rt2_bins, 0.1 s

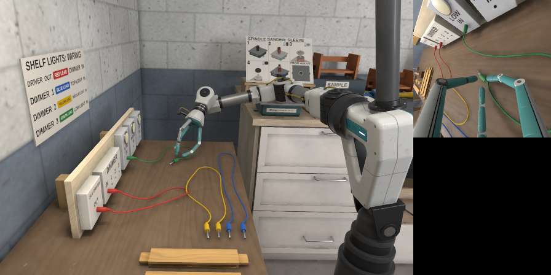R 628 -391 35, 37 64 -68, -34 -58 -74, 26, tips 0 -19 199, 17 10 200, -17 9 200. Base. Camera 542 757 529, -2 -94 -35, -100 1 3

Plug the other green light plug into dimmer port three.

0 129 130 125 128 128 128 217 128 128 128 128 128 128 128 128 128 128 128 128
